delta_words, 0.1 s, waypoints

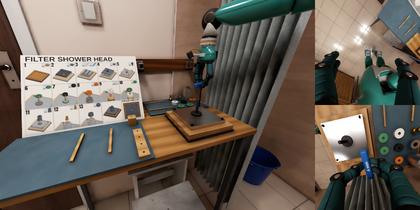R 198 99 503, -2 100 -1, -19 0 98, 11, tips 0 -14 145, 12 12 146, -12 16 146. L -298 -139 -91, 5 100 6, 59 -7 81, 126, tips 0 75 145, 12 -74 147, -12 -74 147. Base. Head -52 22. Camera 250, 0 37 93, 100 0 0

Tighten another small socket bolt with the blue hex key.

R left 2 cw 1 close 11t500519492i500489495m500479491 L right 0 tipaway 0 B500500500 E504500
